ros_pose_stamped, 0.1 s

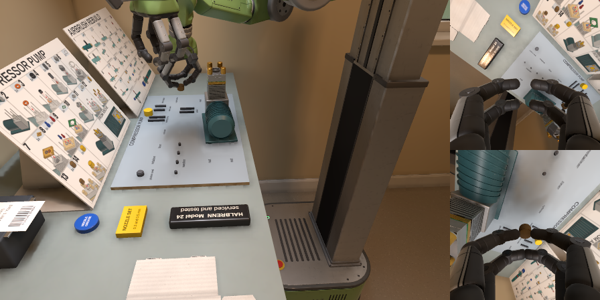R 487 -5 962, 14 -21 -97, 86 51 1, 14, tips 18 -14 131, 18 16 131, -18 5 131, -18 -6 131. L 490 239 1096, 0 0 -100, 65 -76 0, 15, tips 19 15 131, 18 -16 131, -18 -15 130, -18 15 130. Base. Camera 390 846 1278, -4 -83 -55, -100 5 0
right_pose: {position: {x: 0.4867, y: -0.0047, z: 0.9615}, orientation: {x: 0.493, y: 0.861, z: -0.058, w: 0.113}}
right_gripper: {position: 0.0144}
right_thumb: {thumb_x: 0.0183, thumb_y: -0.0144, thumb_z: 0.1313}
right_index: {index_x: 0.0184, index_y: 0.0159, index_z: 0.1311}
right_middle: {middle_x: -0.0184, middle_y: 0.0050, middle_z: 0.1312}
right_ring: {ring_x: -0.0184, ring_y: -0.0063, ring_z: 0.1310}
left_pose: {position: {x: 0.4898, y: 0.2389, z: 1.0960}, orientation: {x: 0.938, y: 0.345, z: 0.000, w: 0.000}}
left_gripper: {position: 0.0149}
left_thumb: {thumb_x: 0.0186, thumb_y: 0.0154, thumb_z: 0.1308}
left_index: {index_x: 0.0184, index_y: -0.0155, index_z: 0.1308}
left_middle: {middle_x: -0.0184, middle_y: -0.0153, middle_z: 0.1304}
left_ring: {ring_x: -0.0184, ring_y: 0.0148, ring_z: 0.1303}
base: {forward: 0.0000, left: 0.0000, turn_left: 0.000}

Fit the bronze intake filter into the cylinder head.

right_pose: {position: {x: 0.4722, y: -0.0117, z: 1.0178}, orientation: {x: 0.537, y: 0.834, z: -0.068, w: 0.107}}
right_gripper: {position: 0.0000}
right_thumb: {thumb_x: 0.0183, thumb_y: -0.0086, thumb_z: 0.1280}
right_index: {index_x: 0.0184, index_y: 0.0071, index_z: 0.1269}
right_middle: {middle_x: -0.0184, middle_y: -0.0032, middle_z: 0.1267}
right_ring: {ring_x: -0.0184, ring_y: 0.0020, ring_z: 0.1266}
left_pose: {position: {x: 0.4903, y: 0.2390, z: 1.0957}, orientation: {x: 0.939, y: 0.345, z: 0.000, w: 0.000}}
left_thumb: {thumb_x: 0.0186, thumb_y: 0.0152, thumb_z: 0.1307}
left_index: {index_x: 0.0184, index_y: -0.0156, index_z: 0.1310}
left_middle: {middle_x: -0.0184, middle_y: -0.0145, middle_z: 0.1304}
left_ring: {ring_x: -0.0184, ring_y: 0.0151, ring_z: 0.1305}
base: {forward: 0.0001, left: 0.0000, turn_left: 0.000}
